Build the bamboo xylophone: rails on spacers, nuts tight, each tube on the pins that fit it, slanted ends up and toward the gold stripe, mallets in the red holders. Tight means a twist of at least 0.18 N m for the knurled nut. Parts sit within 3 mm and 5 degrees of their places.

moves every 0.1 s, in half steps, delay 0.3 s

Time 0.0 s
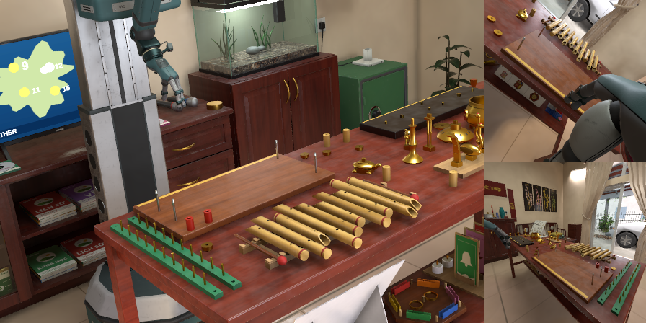C520 R431638768500600500556500417096t515488623i524605624m506606625e436508754

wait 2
Ri501500500
Ri502500500m501500500
Rm502500500
Rm502500500
hold
Ri501500500
hold
Rt500501500i500499500m500499500
R504500496t500511501i500485501m500488500
R514500493500498500500t500513501i500485501
R531500484500494500500t500514501i500487500m500488500
R549500475500490500500t500513500i500489500m500488500
R570498466500486500500t500513500i500488500m500488500
R588498463500482500500t500512500i500488500m500488500
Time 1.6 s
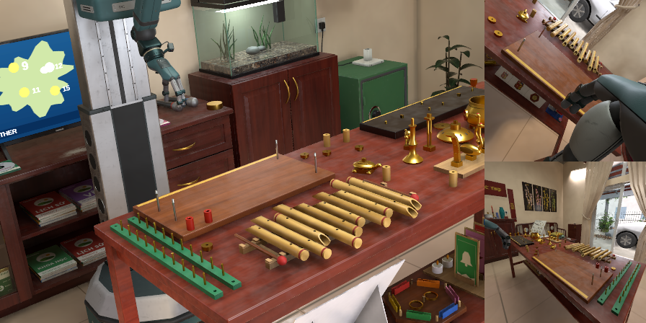C520 R433638767501600501557500418079t515499624i524591625m506596625e437508754

R600498464500482500500t500511500i500489500m500488500
R606500466500482500500t500510500i500495500m500489500
R608500472500482500500t500502500i500496500m500495500
R609498478500482500500t500502500m500496500
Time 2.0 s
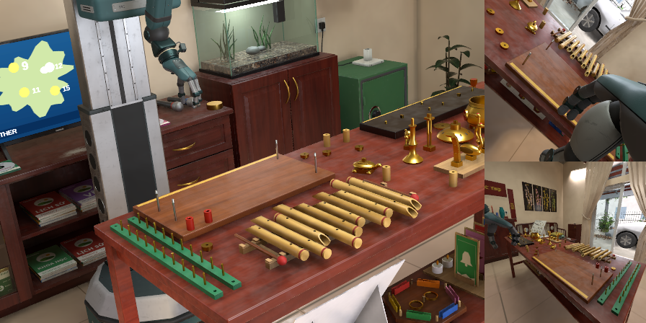C520 R451638760500600501566500425047t515516625i524576625m506579625e443499762

R611498486500482498500t500502500i500498500
R611498490498482498500t501513498i499493499m500493498
R610500496500484498500t500506499i500497499m500497499
R612500500500484500500t500499500i500501500m500501500
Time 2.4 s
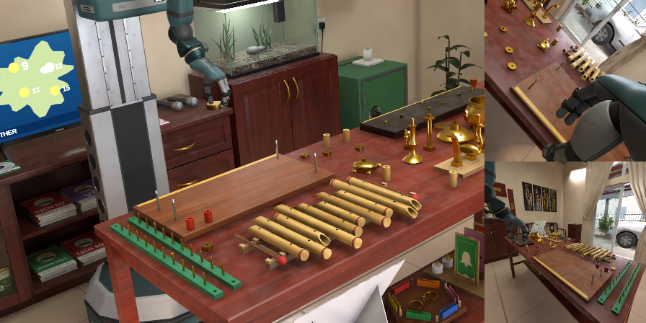C520 R473638755500600501575501434037t515520625i524572625m506572625e449497770

R612500506500484500500
R611498512500484500500
R609498516500484498500
R609498520498484498500
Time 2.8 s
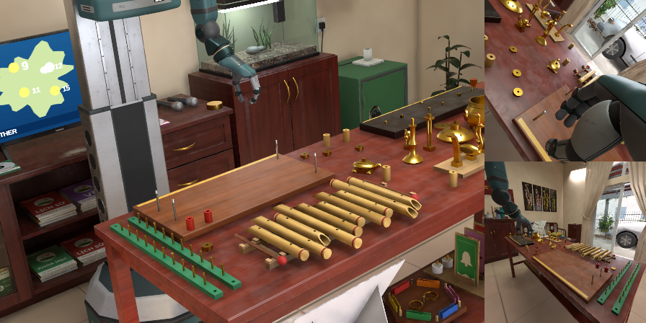C520 R496638754499600501583501444031t515524624i523570625m506570625e456499777

R607500526500484498500
R608500530500486498500
R606500534500486498500
R604500538500486500500
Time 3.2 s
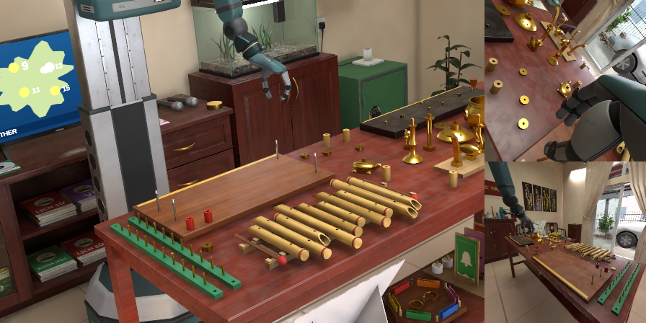C520 R518638758500600500588500453033t515523624i523571625m506571625e462503784

R604498542500486500500
R602500546500486498500
R599500550500486498500
R597500554500486498500
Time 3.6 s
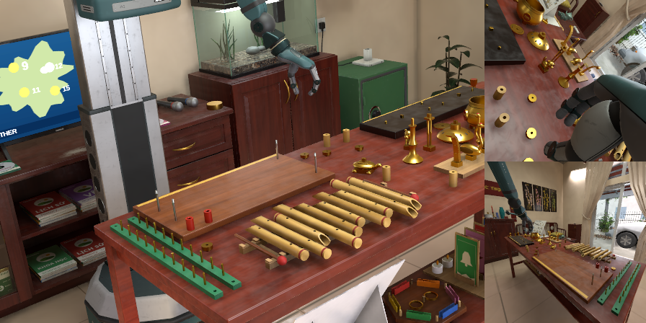C520 R540638765499600500593501462033t515523624i523571625m506571625e467511791

R587498551500488498500
R572500544500490498500
R552500535500492498500
R533500524500494500500
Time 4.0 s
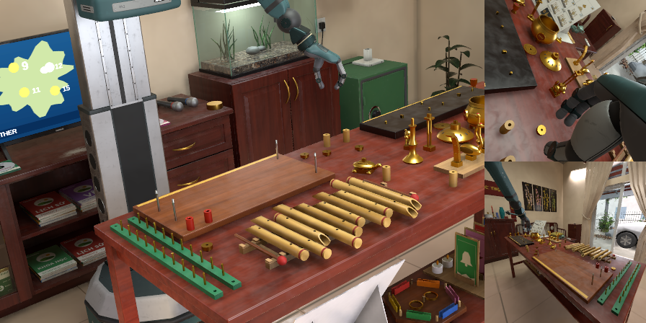C520 R559638776500600500596501471033t515523624i523571625m506571625e471522798

R517498513
R508498506
R502500502500500498500
hold
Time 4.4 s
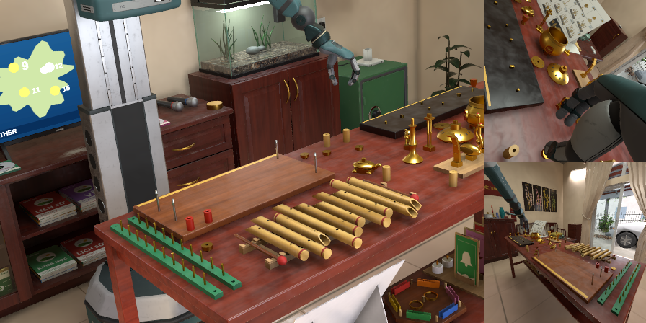C520 R567638781499600500597501475033t515523624i523571625m506571625e473529801

hold
R500504500
R498514500e500512498
R498528500e500528500
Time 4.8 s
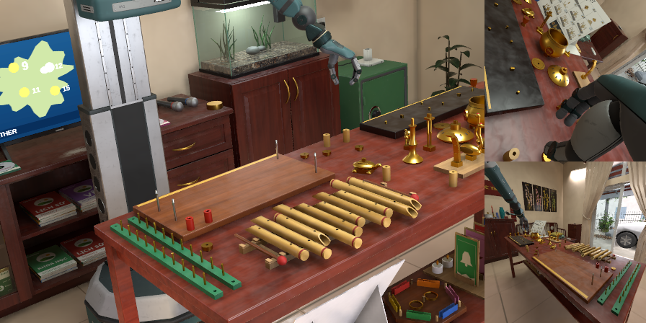C520 R568638781500600500597500476033t515523624i523571625m506571625e473529801

R500540498e500540500
R500548500e500550500
R500546500e500546500
R500542500e500542500
